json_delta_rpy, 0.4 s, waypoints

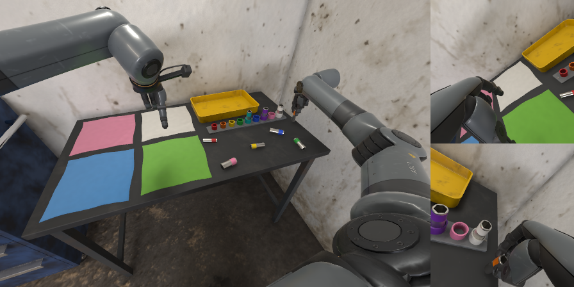R 632 -670 871, 0 1 -100, 88 -48 0, 9, tips 17 31 123, 24 58 125, 6 56 125, -13 42 57. L 605 -49 1024, 0 0 -100, -100 0 0, 71, tips 17 13 122, 29 -105 124, 6 -44 75, -13 -40 67. Base. Camera 127 -33 1310, 68 -28 -68, -38 -92 0

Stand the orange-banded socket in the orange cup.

{"right": {"position": {"x": 2.6, "y": 33.6, "z": 35.9}, "rotation": {"roll": 0.2, "pitch": -0.2, "yaw": 2.3}, "grip": 0.00, "thumb": {"thumb_x": 2.2, "thumb_y": 20.7, "thumb_z": -6.7}, "index": {"index_x": -1.0, "index_y": -12.3, "index_z": -4.8}, "middle": {"middle_x": 0.0, "middle_y": -9.9, "middle_z": -4.9}, "ring": {"ring_x": 0.2, "ring_y": -0.7, "ring_z": 0.4}}, "left": {"position": {"x": -0.5, "y": 0.5, "z": 0.4}, "thumb": {"thumb_x": 0.0, "thumb_y": -0.3, "thumb_z": 0.1}, "index": {"index_x": 0.1, "index_y": -0.1, "index_z": 0.0}, "middle": {"middle_x": 0.0, "middle_y": -0.4, "middle_z": 0.2}, "ring": {"ring_x": 0.2, "ring_y": 0.8, "ring_z": 0.1}}}
